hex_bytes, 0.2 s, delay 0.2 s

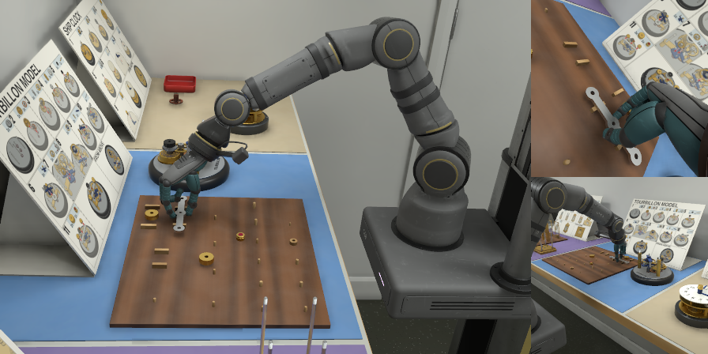R -122 602 962, 3 100 -8, -93 0 -37, 9, tips 13 23 105, 13 53 106, 5 36 62. Base. Camera 1477, 3 47 88, 100 -6 0

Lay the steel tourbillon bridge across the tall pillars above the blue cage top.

80C8017BA800800800FFF8008167FD8017F17FA8018027EC800800800
